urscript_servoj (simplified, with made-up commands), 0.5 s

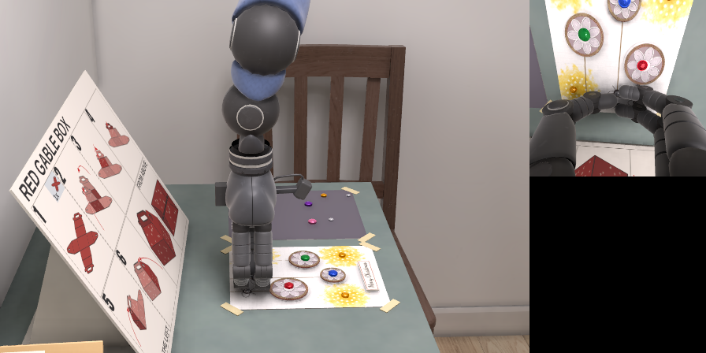R joints -53 128 22 107 -49 11 86, 680 -518 804, 0 0 -100, 64 76 0, 0, tips 0 -12 159, 15 11 161, -15 7 159. Torso joints 640. Base. Camera 1353 211 1426, -63 -66 -42, -73 69 1
servoj([-0.9198, 2.2416, 0.3767, 1.8702, -0.8481, 0.1906, 1.5030])
rq_move(255)
set_thumb([0.000, -0.012, 0.159])
set_index([0.015, 0.011, 0.161])
set_middle([-0.015, 0.007, 0.159])
set_torso([0.640])
set_base([0.000, 0.000, 0.0000])

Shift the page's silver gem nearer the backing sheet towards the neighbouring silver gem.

rq_move(230)
set_thumb([0.000, -0.020, 0.159])
set_index([0.015, 0.018, 0.161])
set_middle([-0.015, 0.017, 0.160])
